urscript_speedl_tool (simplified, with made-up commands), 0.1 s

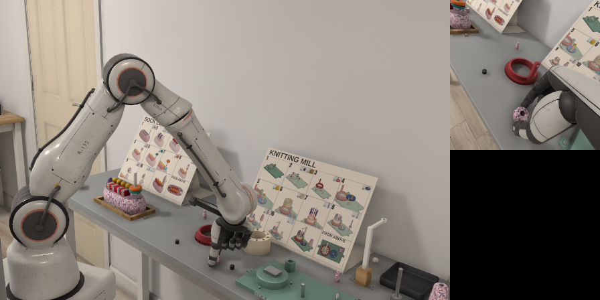R -4 708 1265, -26 96 7, 26 0 97, 18, tips 21 39 178, 22 94 179, 9 62 105, -14 57 94, -31 56 85. Base. Camera 1552, 1 29 96, 100 -3 0

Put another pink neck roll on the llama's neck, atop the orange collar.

speedl(in_tool([0.000, 0.000, 0.000, 0.00, 0.00, 0.00]), a=5)
rq_move(251)
set_thumb([0.010, 0.032, -0.009])
set_index([0.009, -0.032, -0.009])
set_middle([0.000, -0.010, -0.030])
set_ring([0.000, 0.000, -0.020])
set_little([0.000, 0.010, -0.020])
set_base([0.000, 0.000, 0.00])
